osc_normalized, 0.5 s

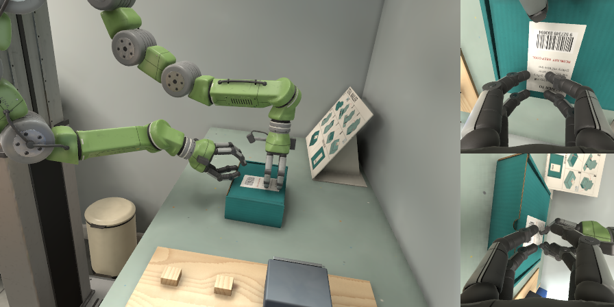R 492 82 932, 85 31 -42, 39 15 91, 19, tips 18 -5 146, 18 29 146, -18 29 147, -18 -7 146. L 606 64 913, 1 -19 -98, 2 98 -19, 24, tips 18 20 146, 18 -19 147, -18 -20 147, -18 19 146. Base. Camera 573 -813 1381, -10 91 -41, 99 14 7

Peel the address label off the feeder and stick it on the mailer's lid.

[0.008, 0.003, -0.003, 0.000, 0.000, 0.000, 0.71, 0.000, 0.000, 0.000, 0.000, 0.000, 0.000, 0.000, 0.000, 0.000, 0.000, 0.000, 0.000, 0.006, 0.002, -0.005, 0.000, 0.000, 0.000, 0.88, 0.000, -0.052, -0.014, 0.000, 0.058, -0.019, 0.000, 0.053, -0.020, 0.000, -0.089, -0.029, 0.000, 0.000, 0.000]
